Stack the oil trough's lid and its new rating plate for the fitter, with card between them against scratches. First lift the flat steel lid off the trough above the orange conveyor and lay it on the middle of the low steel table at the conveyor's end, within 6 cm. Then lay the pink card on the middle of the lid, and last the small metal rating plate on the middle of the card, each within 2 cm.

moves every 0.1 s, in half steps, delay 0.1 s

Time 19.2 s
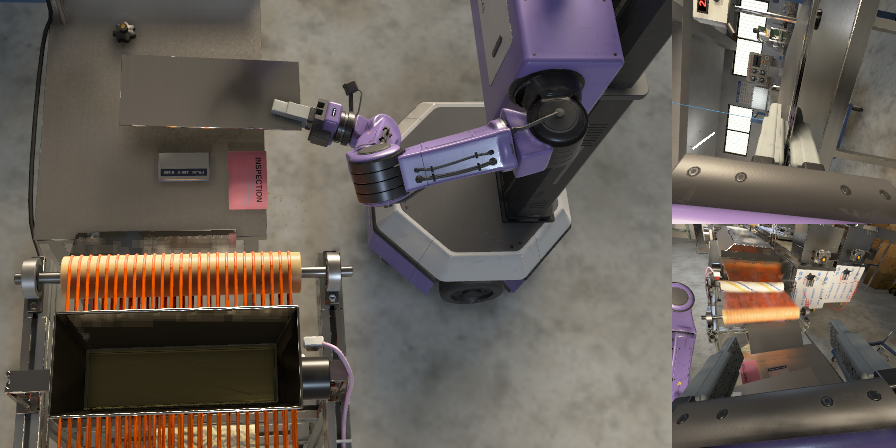C567 R495790514469518406409467524094e583790609 L506891472402492520492600501009e551830409

L502538501501502503500
L502550501500504500500
L502548501499504497500
L500538500499500497500
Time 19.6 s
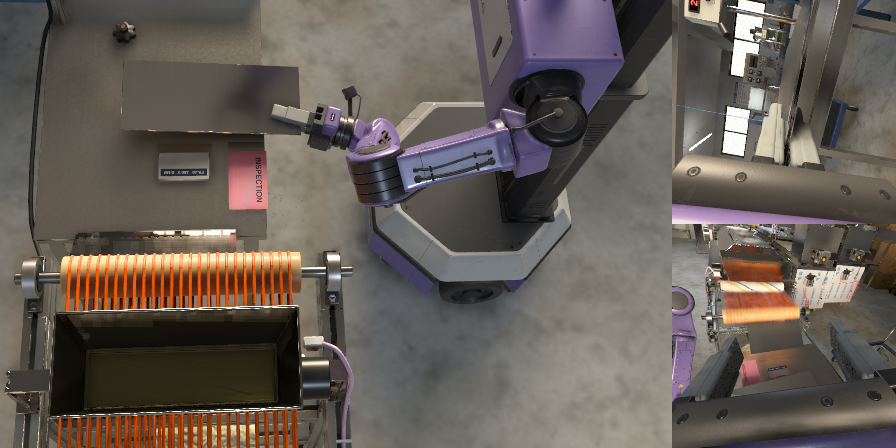C567 R495790514469518407409467524094e583790609 L506898472402495521495600500009e552834410

L502524501501500498500
L500510500502500501500
hold
hold
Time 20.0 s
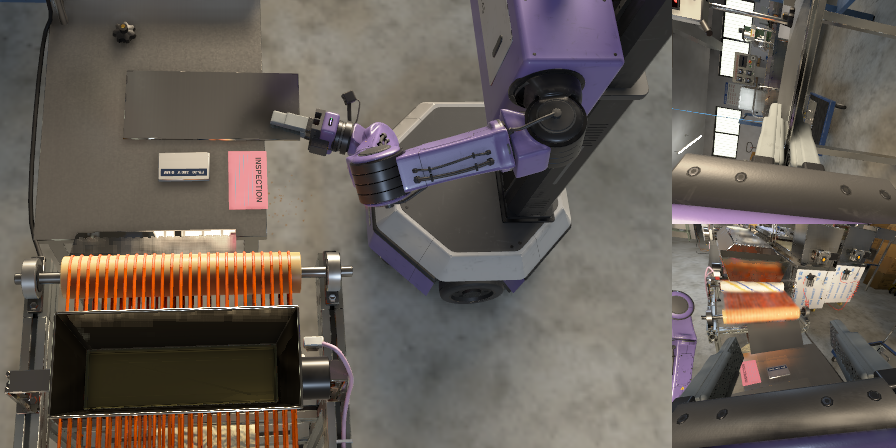C567 R495790514469518406409467524094e583790609 L506902472402499521499600500009e552836411

hold
L501500498499500497522
hold
hold
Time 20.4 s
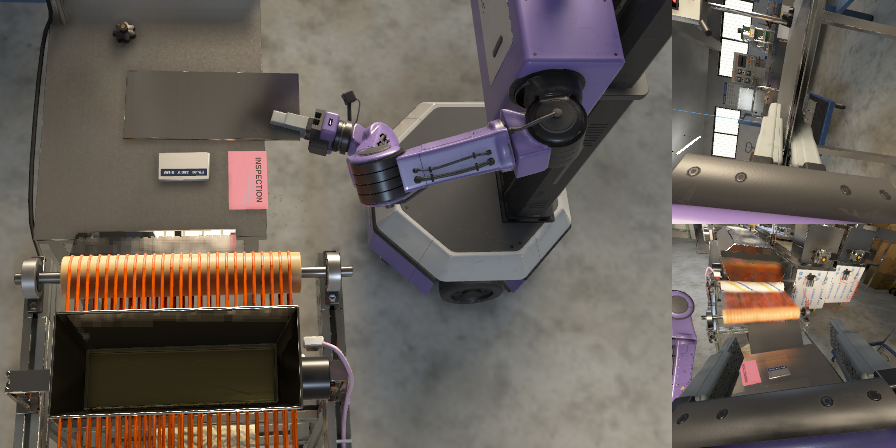C567 R496790514469518406409467524094e583790609 L506903472402501521501600500031e552835410

hold
L512500501
L539500502
L570500504
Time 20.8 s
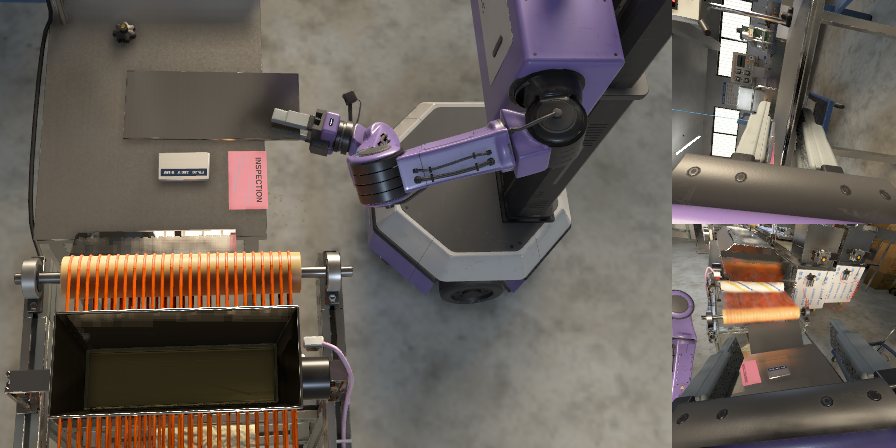C567 R495790514469517406409467524094e583790609 L508902472402500521500600500031e552835411

L592500504e509524501
L589490504499500494486
L564466502497498483500
L525448502495498472484
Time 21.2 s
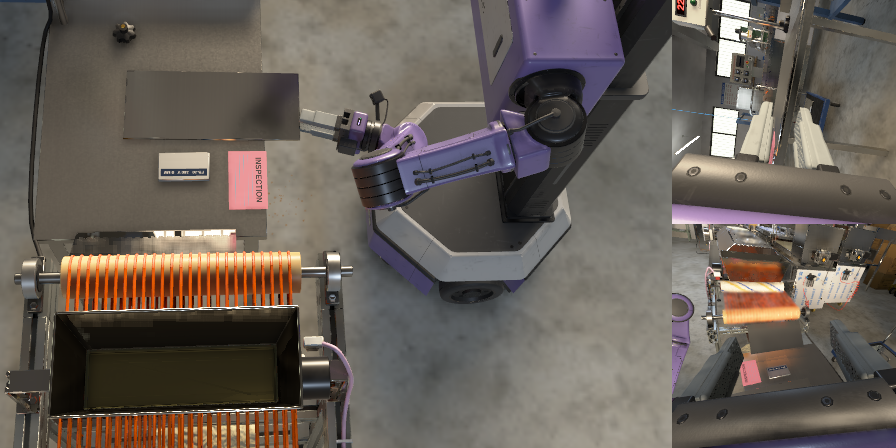C567 R495790514469518406409467524094e583789609 L523901473402505521505600499017e553837410

L485448504493496464500
L455464506494492459500
L432482507496488456500
L422496508498486457500
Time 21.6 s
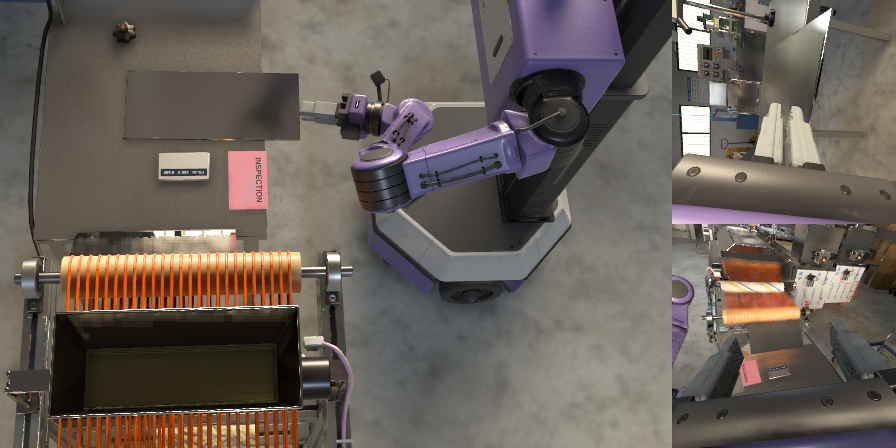C567 R496790514469517406409467524094e583790609 L518894474405528516528596496010e551825403

L418500510498486457500
L418502510498486457503
L418502510497486454503e501492496
L418502510497486454494
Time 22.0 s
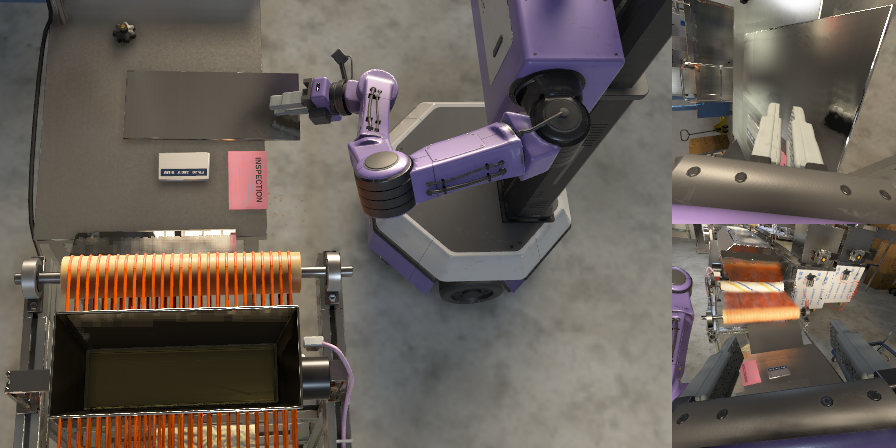C567 R496790514469517407409467524094e583790609 L503894476415552507552585498013e552821400

L421502509499486456500
L421500509498486457495
L423500511498486457500
L431506509497488462500
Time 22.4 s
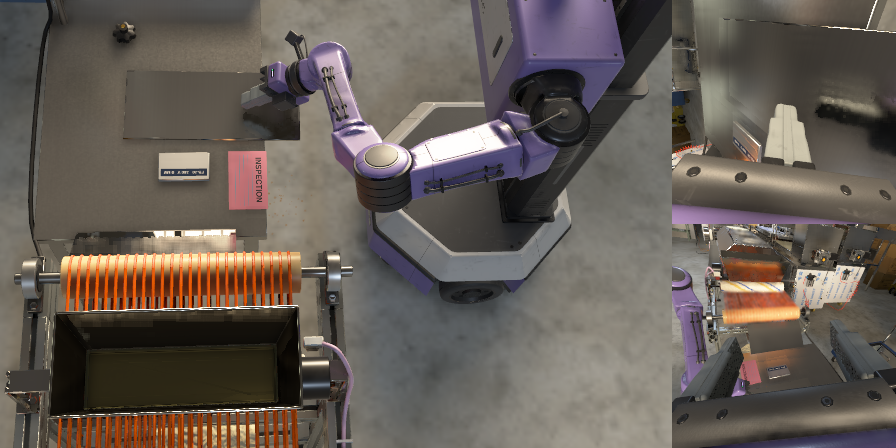C567 R495790514469518407409467524094e583790609 L488894477432573499573568502000e550820405

L447522507500490471500
L466536504501494481500
L480540501
L479534498
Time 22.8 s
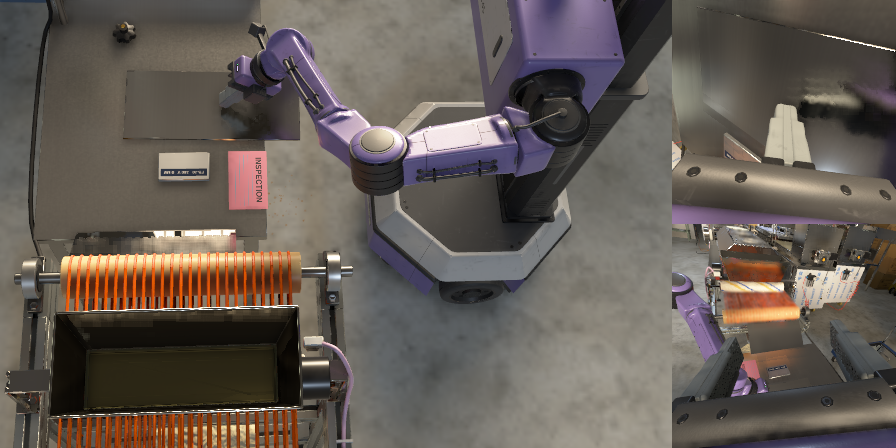C567 R495790514469518407409467524094e583790609 L480899479443582496582557506000e549823412

L463522497
L445510496
L430510493
L422510493
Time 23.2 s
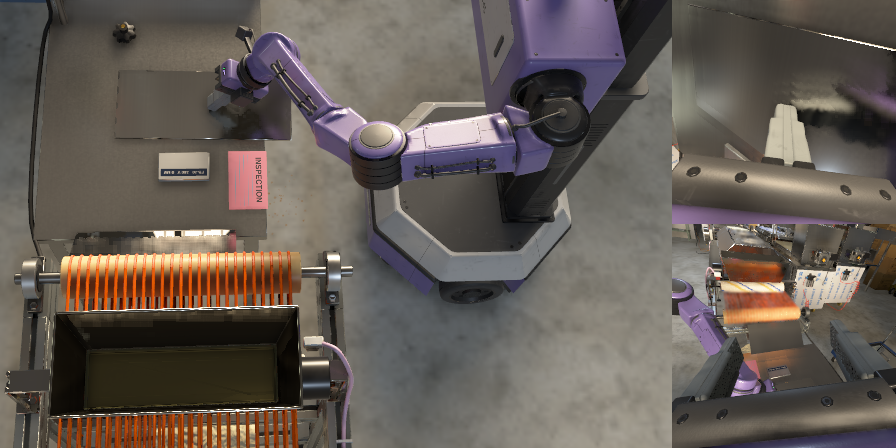C567 R496789514469517407409467524094e583790609 L472901478442582497582558505000e549826417

L421510492
L422510493
L424510492
L440510493
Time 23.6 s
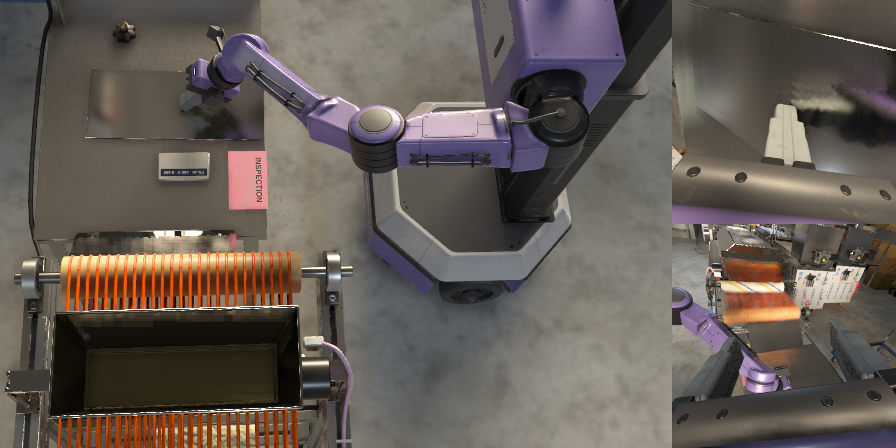C567 R496789514469517407409467524094e583790609 L458901477443582497582557505000e549829427

L467510495
hold
hold
hold
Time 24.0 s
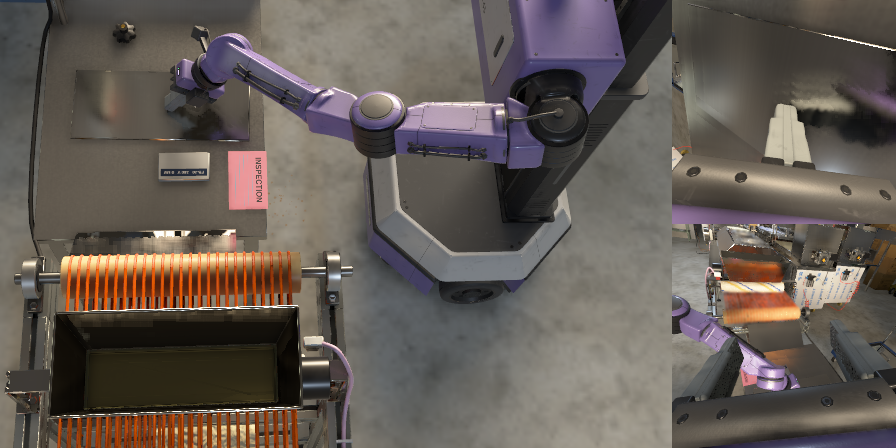C567 R496789514469517406409467524094e583790609 L454901477443582497582557505000e550831432

hold
L497498498
L498484496500498500510
L500466493502490504506
L509460490504482508500
L513464485508472513503e494482462
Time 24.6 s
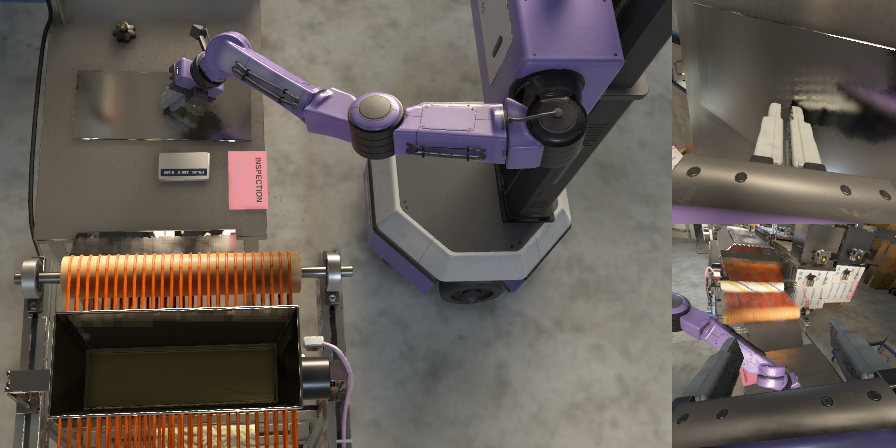C567 R495790514469518406409467524094e583790609 L454898476442581495581558508002e549827429

L516480480510464514510
L516490477512460515500
L518494476512460518505
L518494476512460518500
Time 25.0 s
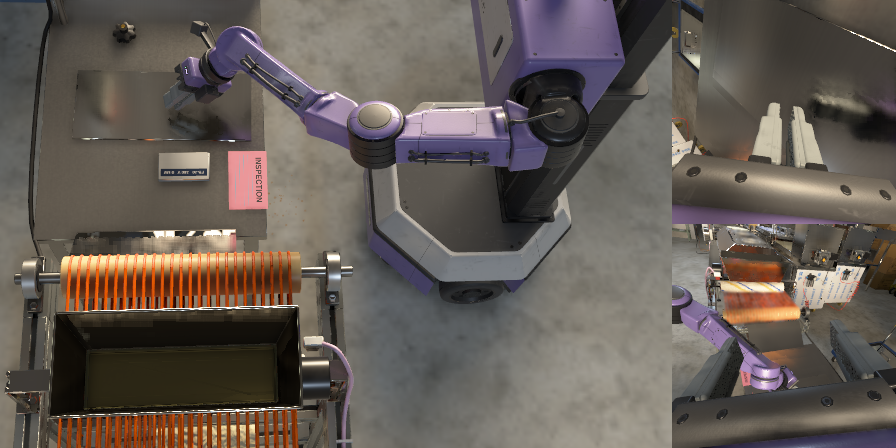C567 R495790514469518406409467524094e583789609 L456894473437577487571564529017e548826424

L520496477512460518504
L518496476510458517500
L520496477510458517505
L520494477510460517500
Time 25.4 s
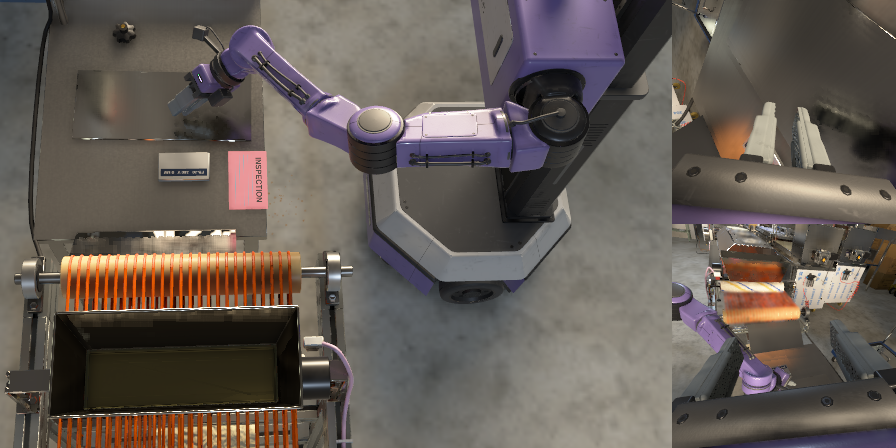C567 R495790514469518406409467524094e583789609 L460893469433571476554568549026e548825422

L521494476512460518504
L520494475512460518500
L521496476512460518505
L521496476510458517500
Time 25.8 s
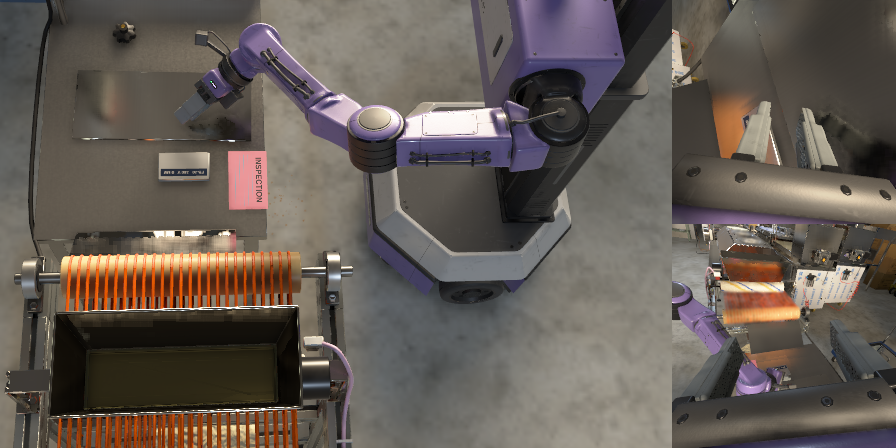C567 R495790514469518406409467524094e583789609 L464892464433565464532568566035e548825423

L523496477512458515504
L521494476512460515500
L523496477510460517505
L523496477510460517500
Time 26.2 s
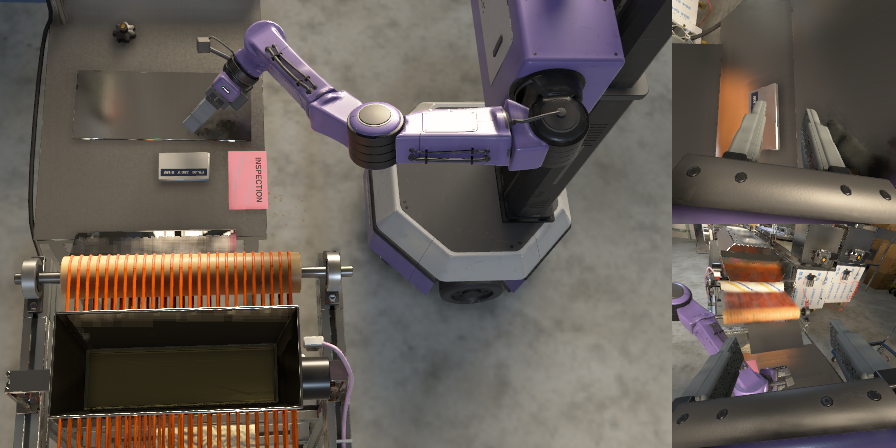C567 R495790514469517406409467524094e583789609 L467891460438562453507565576044e548825424

L525496478510460517504
L523496477512460518500
L523496477512460518505
L523496477512458518500
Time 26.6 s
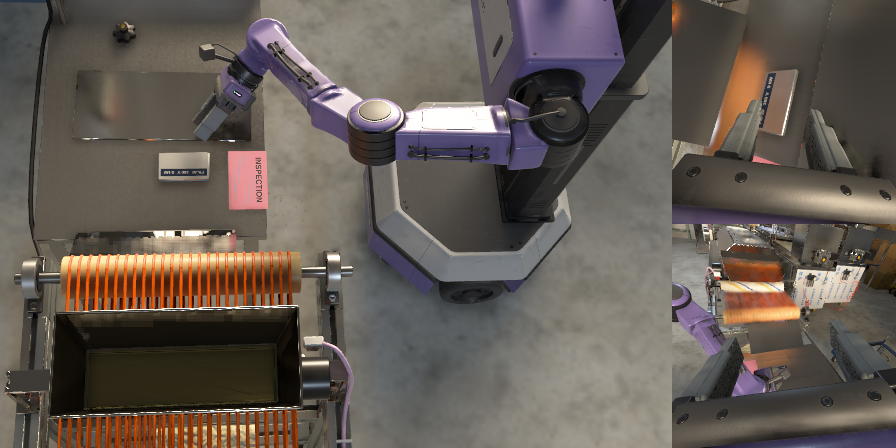C567 R495790514469518406409467524094e583789609 L472890456444559442481559578053e548825426

L525496478512458515505
L525496478512460515500
L525498478510460517504
L525498478512460518500
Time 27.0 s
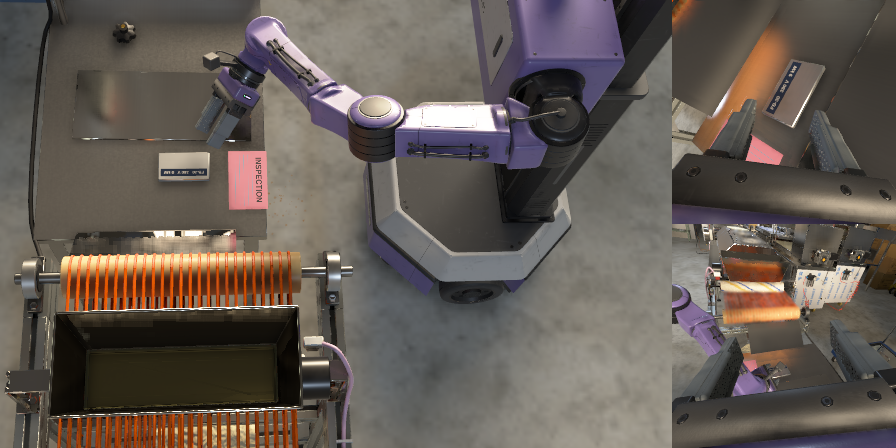C567 R495790514469517406409467524094e583789609 L476890452454559433456550575062e548825427

L526498479512460518504
L526496479512460515500e500508500
L525496478510458517505
L525498478512458515500
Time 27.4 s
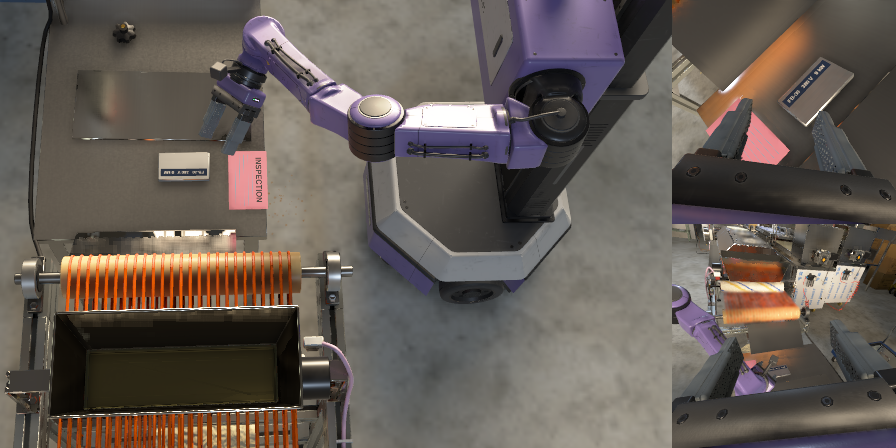C567 R495790514469517406409467524094e583789609 L480889448465559428434539564071e549826427

L525498481512460518504
L525500481512460518500
L525500481510460517505
L525498481512460515500
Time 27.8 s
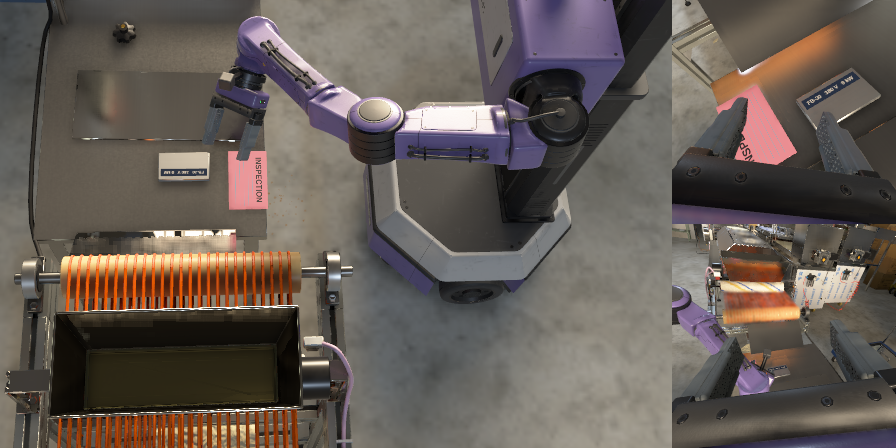C567 R495790514469517406409467524094e583789609 L485889445477562425416526547080e548826426

L527498482512460515504
L527498482512458518500
L525498481512458518505
L524500482512460518500
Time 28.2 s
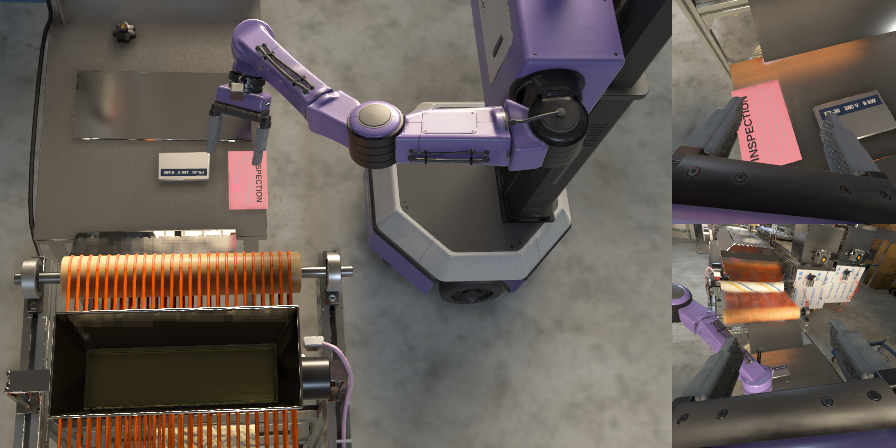C567 R495790514469517406409467524094e583789609 L489888442490565425404514526089e548826423

L524502482512460515504
L525510481512460515500
L523522480510464514500
L516542480508476510500
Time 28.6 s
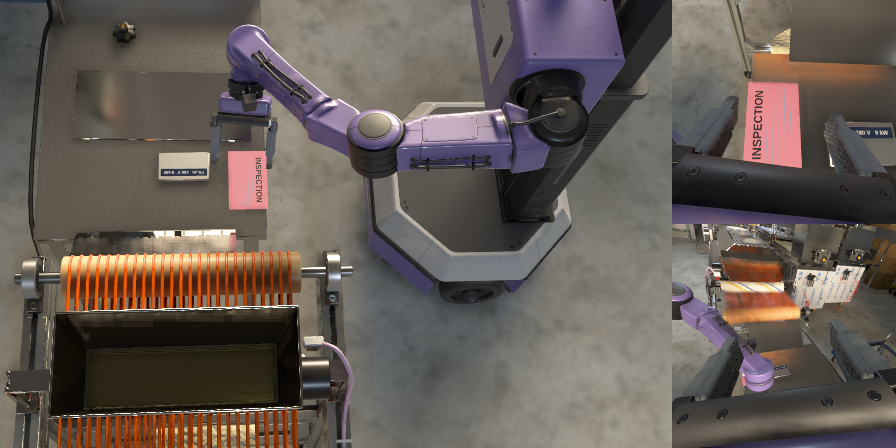C567 R496790514469517406409467524094e583789609 L494889438501570429400503502093e549827419

L510554482504488505500
L503544488
hold
hold
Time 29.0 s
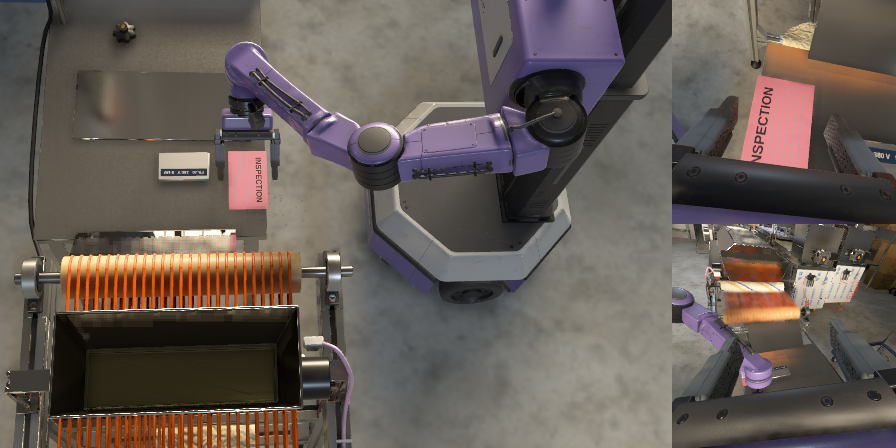C567 R495790514469518406409467524094e583789609 L495897435505572431400500493093e550832418

hold
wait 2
L500502500
hold
hold
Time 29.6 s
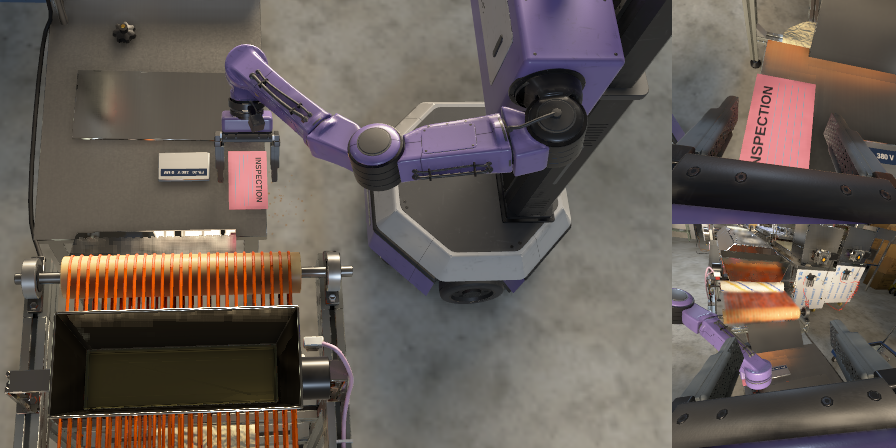C567 R495790514469518406409467524094e583789609 L495898435504572431400500494093e550832418

hold
L500514500
L501524498500502500500
L501524498
hold
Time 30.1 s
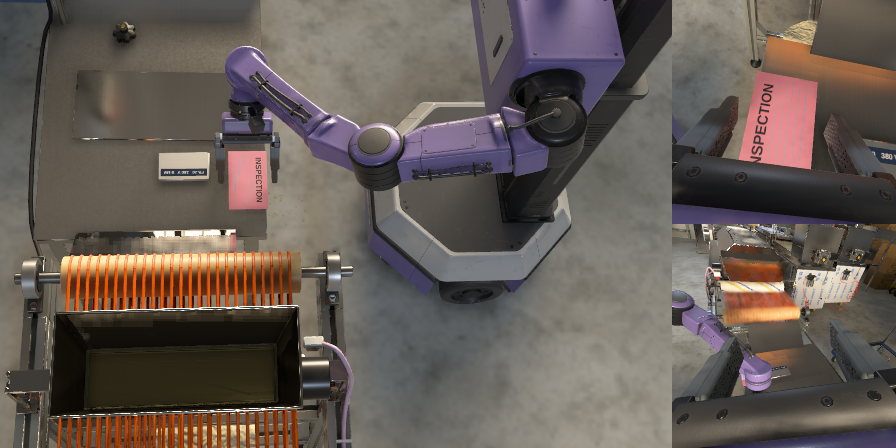C567 R495790514469518406409467524094e583789609 L496900435504572431400500494093e551834418

hold
L501504498
hold
hold
L501502498
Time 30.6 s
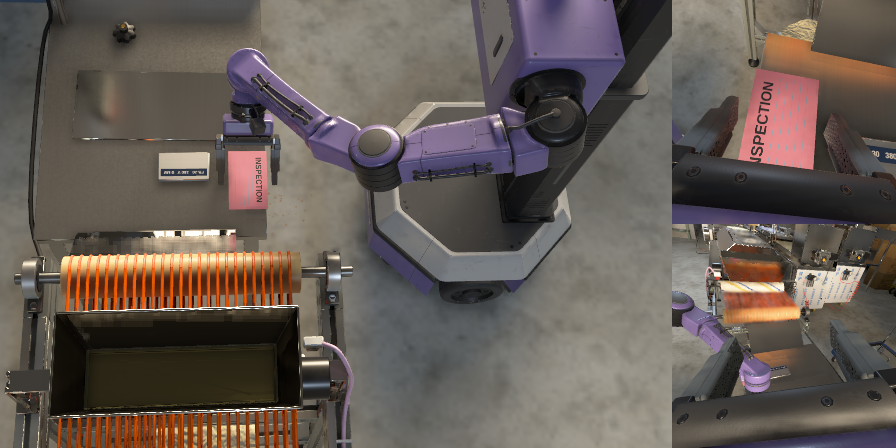C567 R496790514469517406409467524094e583790609 L496901435503572431400499495093e551834418

L501500498501500498497
hold
hold
L501500498499500497497
hold
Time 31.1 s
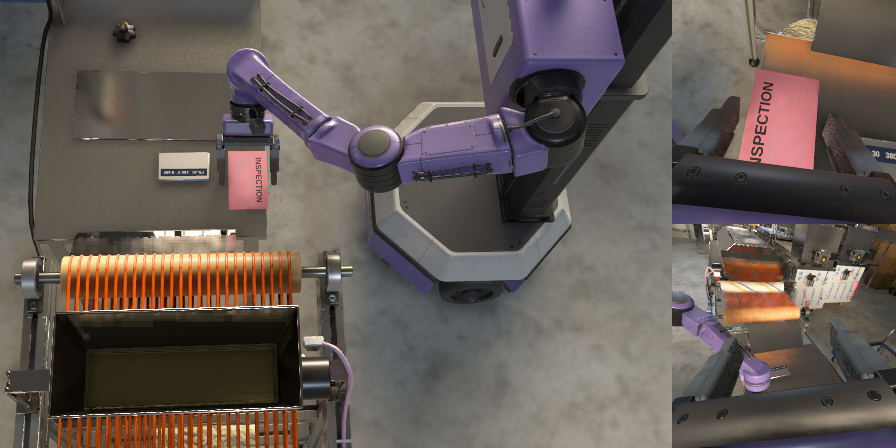C567 R496790514469517406409467524094e583790609 L496901435503572431400500495087e551834418

L500500500500500500497
hold
L500500500500500500497
hold
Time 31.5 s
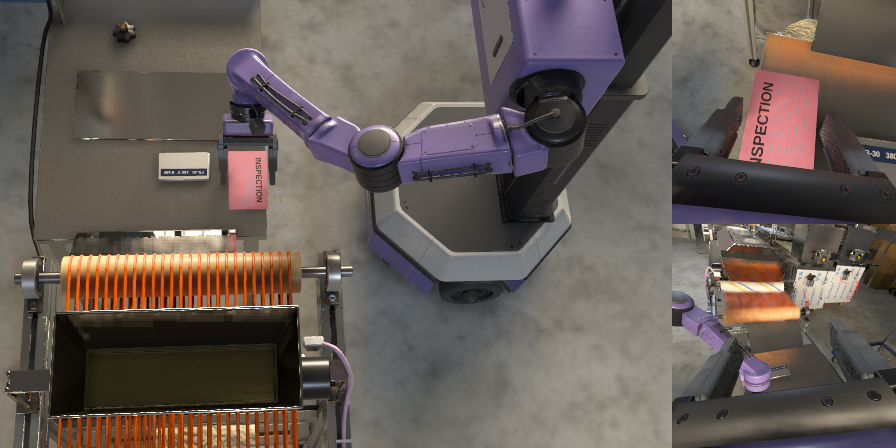C567 R496790514469518406409467524094e583789609 L496901435503572431400500495081e551834418

L500500500500500500497
hold
L500500500500500500497
hold
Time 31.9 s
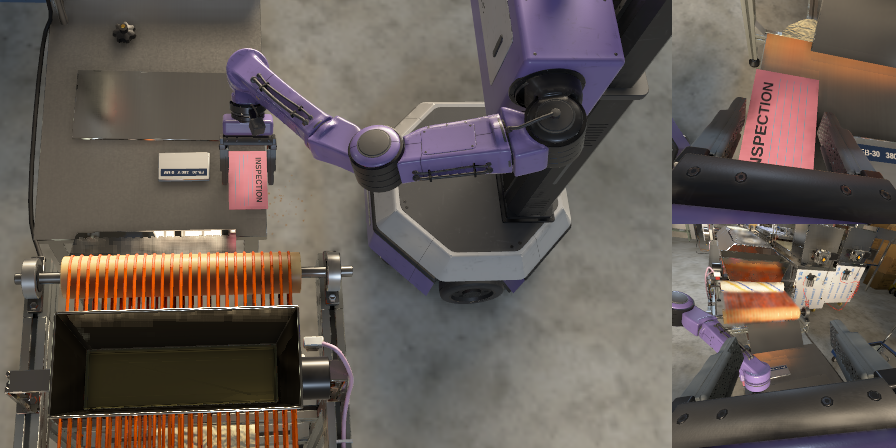C567 R495790514469518406409467524094e583789609 L496901435503572431400500495076e551834418

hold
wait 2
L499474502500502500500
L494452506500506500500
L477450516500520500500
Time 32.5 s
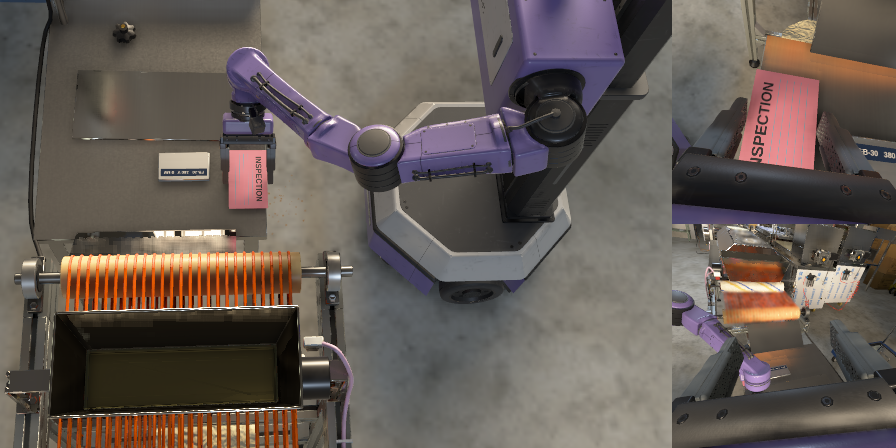C567 R495790514469518406409467524094e583789609 L495897436502572431400500496076e550831417

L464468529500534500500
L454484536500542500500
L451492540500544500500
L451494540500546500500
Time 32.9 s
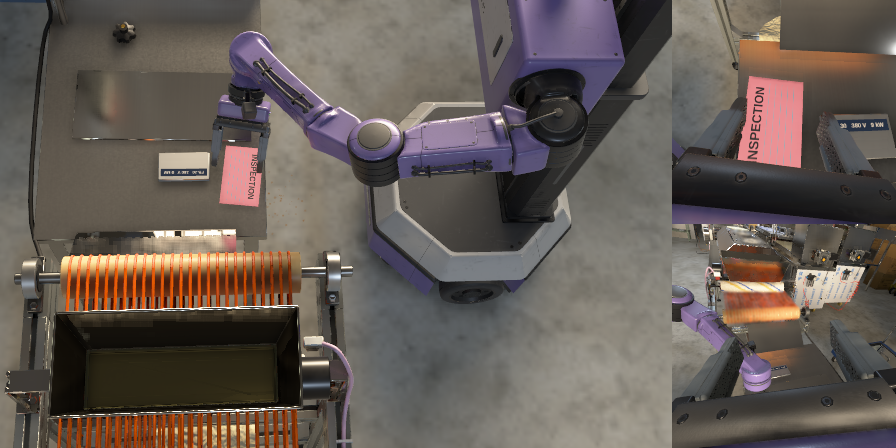C567 R495790514469518406409467524094e583789609 L488893441487572432402500519076e549829419

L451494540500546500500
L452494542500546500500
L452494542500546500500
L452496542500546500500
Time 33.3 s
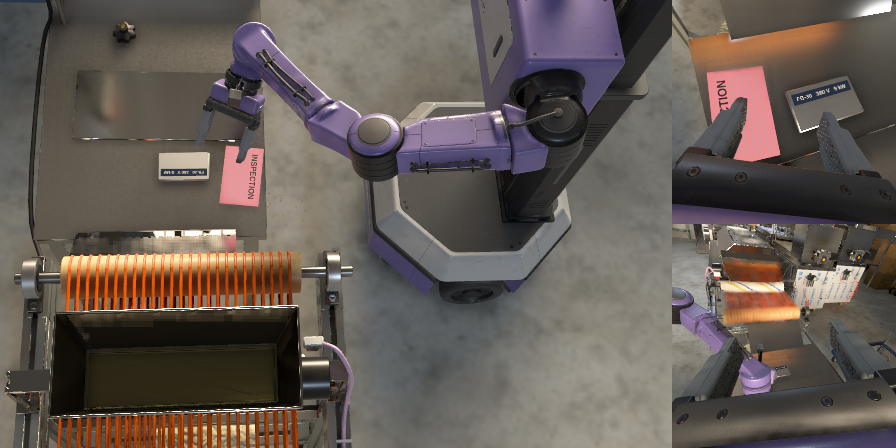C567 R495790514469518406409467524094e583789609 L479892449469572438411501546076e549830421

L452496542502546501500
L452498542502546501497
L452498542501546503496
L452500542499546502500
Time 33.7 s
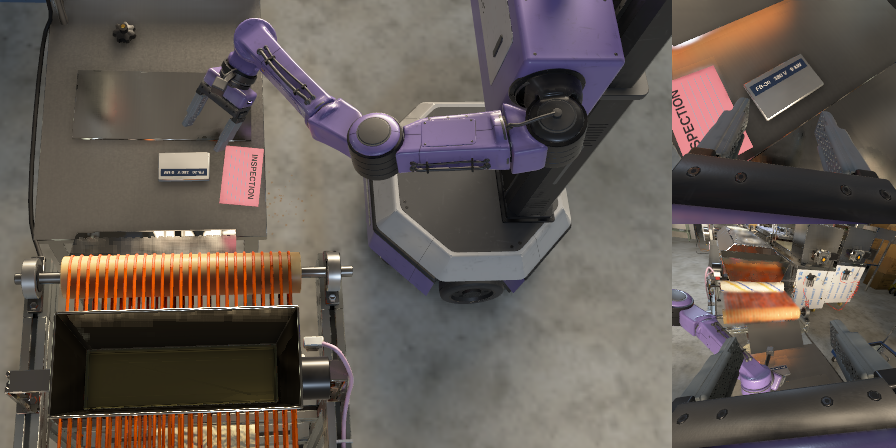C567 R495790514469518406409467524094e583789609 L471891456453572449427500569071e550831422

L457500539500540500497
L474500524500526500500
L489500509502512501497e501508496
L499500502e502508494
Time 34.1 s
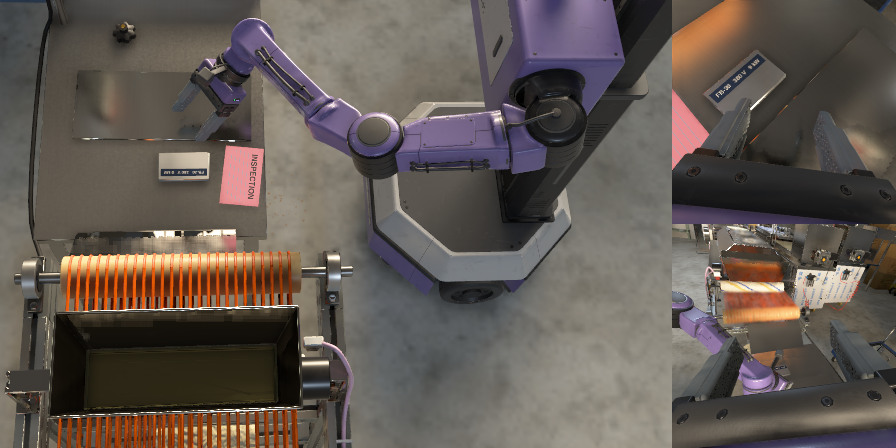C567 R495790514469518406409467524094e583790609 L465891461444572459441500581065e550832423

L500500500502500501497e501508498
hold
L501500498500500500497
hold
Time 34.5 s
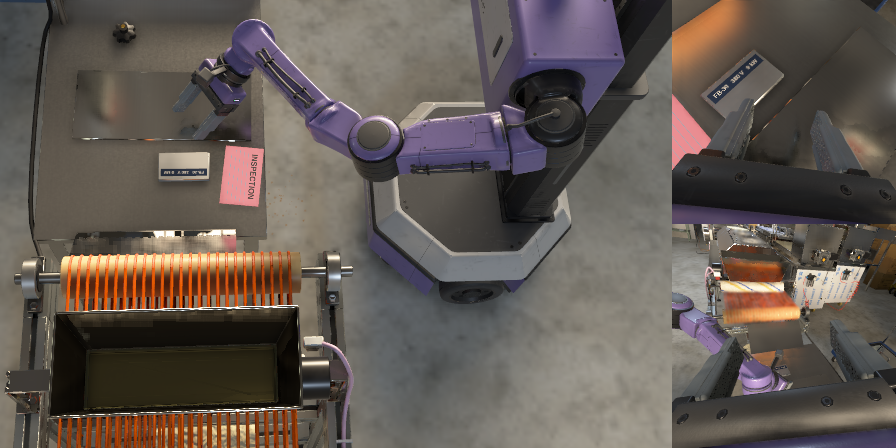C567 R495790514469517406409467524094e583790609 L465891461444572459441500581059e550833422

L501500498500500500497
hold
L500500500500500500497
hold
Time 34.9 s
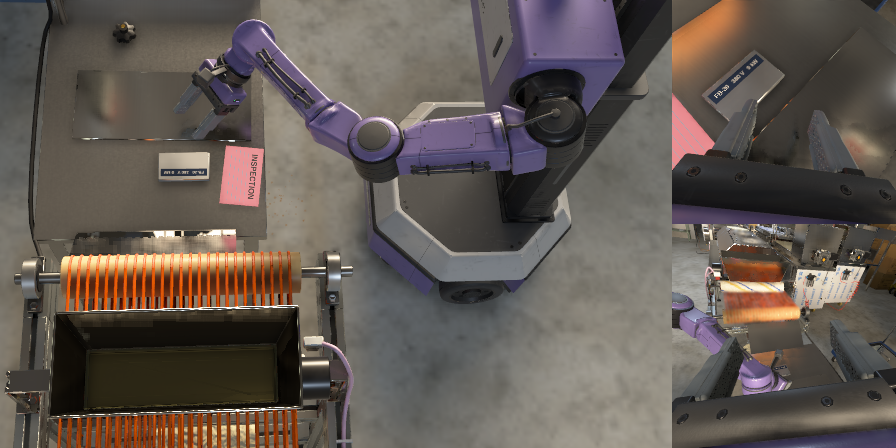C567 R495790514469518406409467524094e583790609 L465891461444572459441500581053e550833422

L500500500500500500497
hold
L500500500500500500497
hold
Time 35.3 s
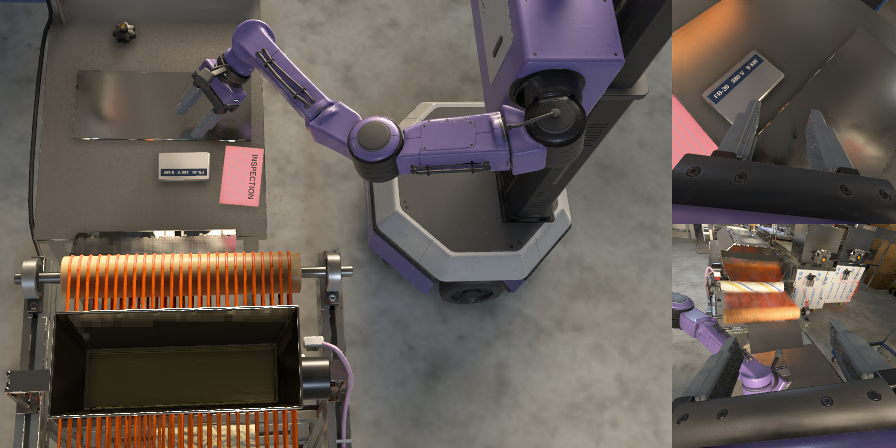C567 R495790514469518406409467524094e583790609 L465891461444572459441500581047e550833422

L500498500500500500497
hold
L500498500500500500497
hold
